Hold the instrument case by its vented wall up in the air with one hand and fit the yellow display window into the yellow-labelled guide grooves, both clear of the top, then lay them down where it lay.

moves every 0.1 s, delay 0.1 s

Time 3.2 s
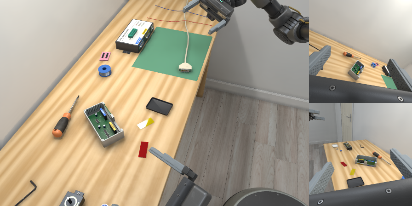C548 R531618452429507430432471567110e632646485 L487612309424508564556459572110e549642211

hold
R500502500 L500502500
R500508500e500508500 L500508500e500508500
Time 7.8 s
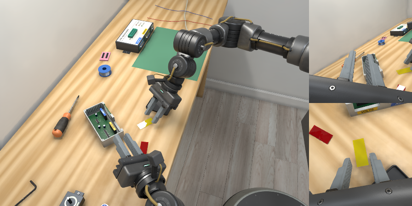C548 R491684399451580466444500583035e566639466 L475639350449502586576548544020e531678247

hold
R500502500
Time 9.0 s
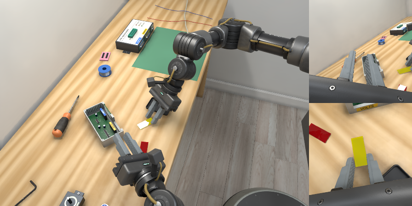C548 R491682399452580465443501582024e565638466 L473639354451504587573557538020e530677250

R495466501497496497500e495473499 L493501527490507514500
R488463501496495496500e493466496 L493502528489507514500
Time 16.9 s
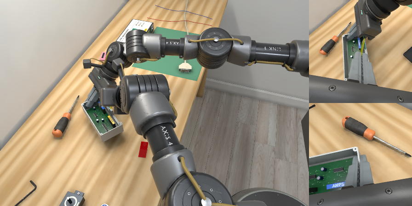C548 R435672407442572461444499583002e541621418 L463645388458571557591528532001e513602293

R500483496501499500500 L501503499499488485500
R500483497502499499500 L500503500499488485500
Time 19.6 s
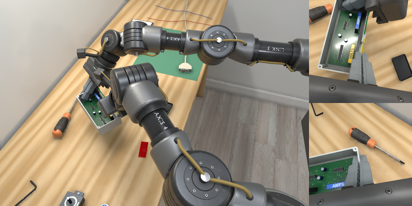C548 R435661405443573463442496582002e541616414 L464655388469581549581496558001e514606301

L500509501
L501509501
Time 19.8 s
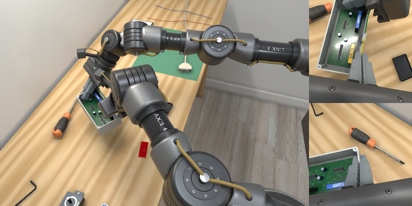C548 R435661405443573463442496582002e541616414 L464656388469581549581496558001e514607301

L501509500501500501500
L501509500
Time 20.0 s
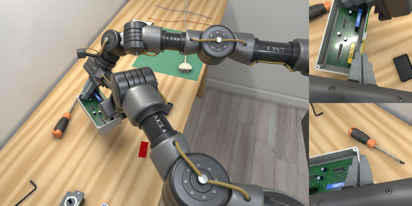C548 R435662405443573463442496581002e541616414 L464659388468581549581497558001e514608301

hold
L500502500
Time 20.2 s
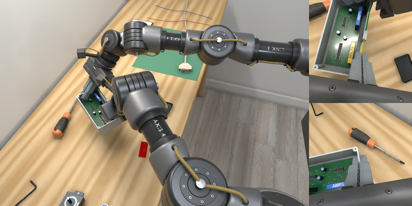C548 R434662405443573463442496581002e541616414 L464659388468581550581497558001e513610300

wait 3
L501500500500500500510
L501500500500500500508
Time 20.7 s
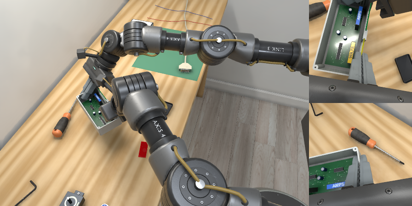C548 R434662405443573463442496581002e541616414 L464660388468581550581497558001e513610300

hold
hold
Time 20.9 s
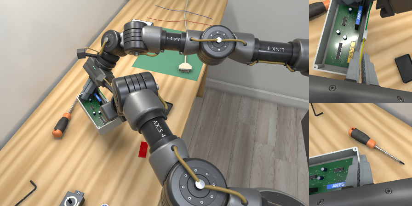C548 R435661405443573463442496582002e541616414 L464660388468581550581497558007e513610300

L502494496
L505485491
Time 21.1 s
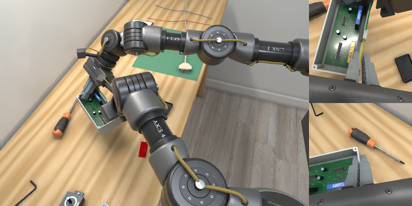C548 R435662405443573463442497582002e541616414 L464658387468581550581497558007e513609299

R502506501499500500500 L509474485500500500540
R502517502498501500500e502505512 L513465479500500500540
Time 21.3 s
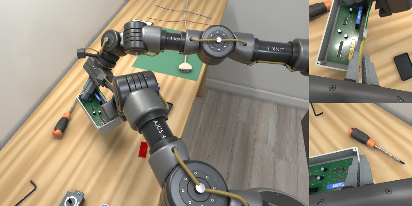C548 R435663405443573462442497582002e541616415 L466653384468581550581497558019e513607296

R503530504497502500500e501511518 L516461476500500500540
R503540505496502501500e502519519 L516459475500500500540e503472474
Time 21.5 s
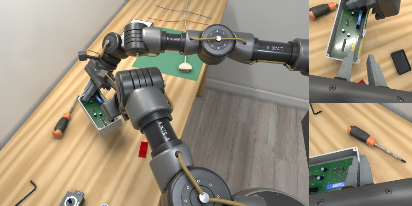C548 R435668406443573462443498582002e541618418 L469647381468580550581497558040e513603291

R502539505496502501500e502522514 L514465479500500499530e506468477
R502532502 L511473484e507470482
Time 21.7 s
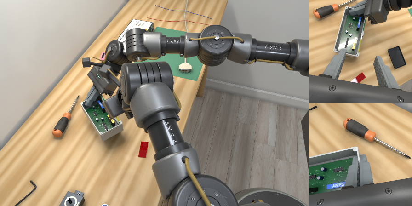C548 R435676407441571461444500583002e542623421 L471639376468580550581497558069e514597286

R501521500 L507484490e506479489
R501515500 L503492494e503490495
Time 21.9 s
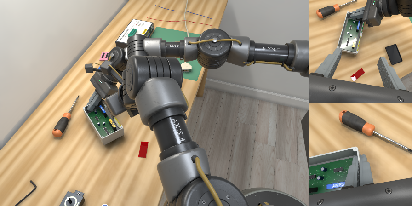C548 R436682407441571461445500583002e542626421 L473635374468581550581496558070e515592283

R500508500
L500500500
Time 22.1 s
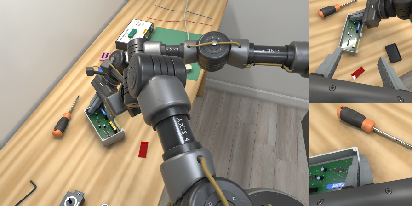C548 R436683407441571461445500583002e542627421 L473635373468581550581496558070e515591283

hold
hold
R500501499500500500511
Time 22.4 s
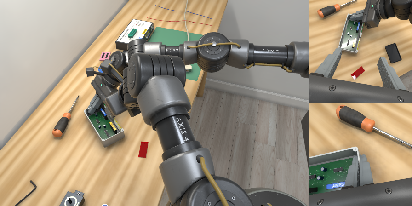C548 R436683407441571461445500583002e542628421 L473635373468581550581496558070e515591283

hold
hold
hold
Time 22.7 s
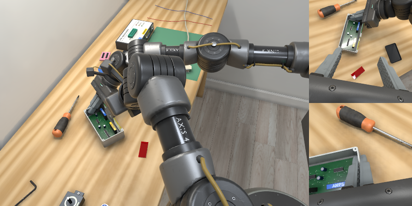C548 R436683407441571461445500583013e542628421 L473635373468581550581496558070e515591283

R502499501
R508491506
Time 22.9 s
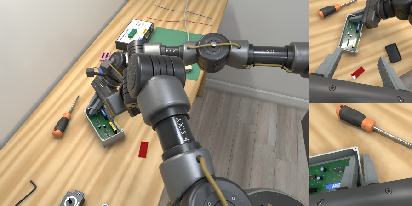C548 R436683407441571461445500583013e542627421 L473635373468581550581496558070e515591283

R515481511500500500540
R523470516500500500540
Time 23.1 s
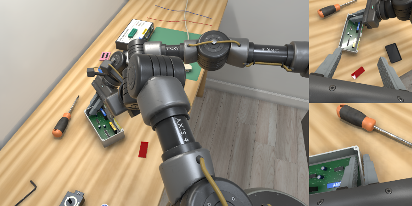C548 R438680409441571461445500583027e544623430 L473635373468581550581496558070e515591283

R529465518500500500540
R531461520500500500528
